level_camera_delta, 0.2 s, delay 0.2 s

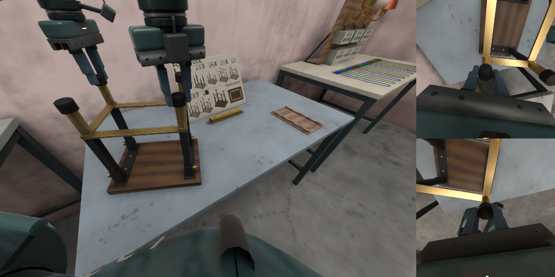R -64 136 282, 0 100 0, 87 0 49, 30. L -303 133 400, 0 100 0, -2 0 -100, 31. Base. Head 8 42. Camera 441, 0 67 74, 100 0 0

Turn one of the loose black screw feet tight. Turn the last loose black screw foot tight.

R501500500500605500494 L501500499500614499494 B500500500
